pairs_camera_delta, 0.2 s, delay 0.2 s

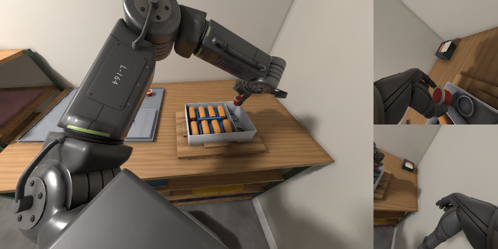R 453 21 85, 0 66 75, 54 -63 56, 81, tips 13 -10 103, 18 89 104, 3 90 105, -11 90 102, -24 88 86. L 222 -109 524, -14 52 84, -27 80 -54, 23, tips 14 -14 104, 13 -62 105, 5 -37 53, -8 -35 47, -18 -35 42. Base. Head 33 48. Camera 468, 0 -66 -75

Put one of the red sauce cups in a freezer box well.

R: position x=-1 y=+0 z=+0 rotation rx=-0.1 ry=+0.1 rz=-0.1 | L: position x=+0 y=+18 z=+25 rotation rx=-0.1 ry=+0.1 rz=-0.1 grip=-16 thumb thumb_x=+1 thumb_y=-12 thumb_z=-2 index index_x=+1 index_y=+12 index_z=-2 middle middle_x=+0 middle_y=+0 middle_z=+1 ring ring_x=+0 ring_y=+0 ring_z=+0 little little_x=+0 little_y=+0 little_z=+0 | base forward=+0 left=+0 turn_left=+0.0
